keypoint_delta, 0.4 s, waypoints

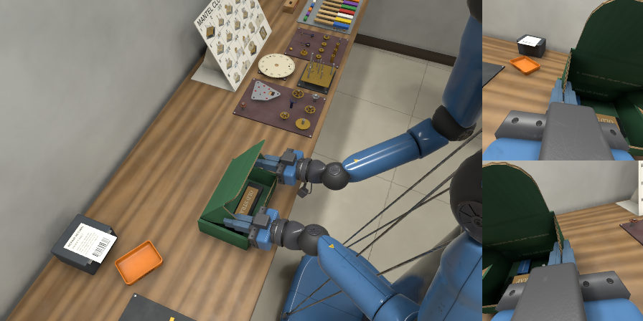R 61 862 623, -89 24 39, 41 1 91, 6. L -20 864 432, -90 24 35, 36 -1 93, 6. Base. Camera 1806, 1 81 59, 100 -1 0

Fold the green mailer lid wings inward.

R506523496486476480506477524 L507521498494475496498475507 B500500500
